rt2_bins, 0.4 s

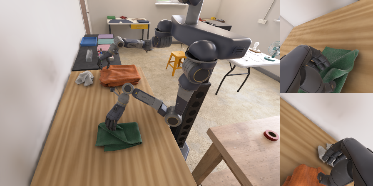R 500 -354 983, 9 0 -100, 100 -1 9, 30, tips 15 25 124, 21 69 125, 4 69 125, -12 70 122, -27 71 109. L 474 139 860, 8 7 -99, -74 -67 -10, 35, tips 15 -21 125, 21 -72 125, 4 -72 125, -13 -72 122, -28 -75 109. Base. Camera 448 661 1507, -19 -76 -62, -98 22 4

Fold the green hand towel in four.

0 128 128 128 128 128 128 176 128 128 128 128 128 128 128 128 128 128 128 128 128 128 128 128 127 138 136 119 128 162 128 128 128 128 128 128 128 128 128 128 128 128 128 128 128 128 128 128
